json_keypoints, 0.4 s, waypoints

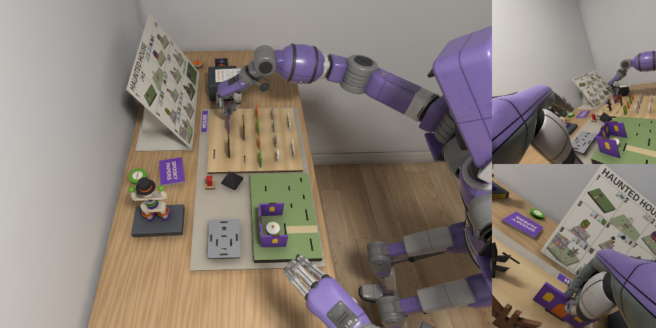R 722 -384 81, 6 0 -100, 100 6 6, 0, tips 15 39 124, 24 53 125, 7 53 125, -10 40 59. L 498 248 230, 12 -56 -82, -70 53 -47, 96, tips 15 12 123, 21 -106 124, 4 -106 125, -13 -107 122. Base. Camera 629 485 887, 2 -62 -78, -100 -4 0
{"right": {"points": [715.2, -384.1, 201.0, 712.3, -384.5, 80.6, 732.2, -383.3, 81.8], "thumb": [15.3, 38.6, 124.2], "index": [23.8, 53.1, 125.0], "middle": [6.8, 52.8, 125.3], "ring": [-9.9, 40.1, 58.8]}, "left": {"points": [483.5, 315.8, 328.2, 457.2, 278.9, 202.8, 538.8, 217.2, 257.6], "thumb": [15.1, 12.0, 123.1], "index": [21.1, -105.7, 124.2], "middle": [4.0, -106.2, 125.3], "ring": [-12.5, -106.9, 121.6]}, "base": [0.0, 0.0, 0.000]}

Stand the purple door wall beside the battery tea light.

{"right": {"points": [694.8, -355.5, 269.2, 692.2, -356.3, 148.8, 712.1, -355.0, 150.1], "thumb": [16.3, 50.7, 120.0], "index": [22.5, 48.7, 123.4], "middle": [5.8, 46.7, 122.3], "ring": [-9.9, 41.4, 56.7]}, "left": {"points": [483.0, 316.0, 328.5, 456.8, 279.1, 203.2, 538.3, 217.4, 258.0]}, "base": [0.3, -0.1, 0.000]}
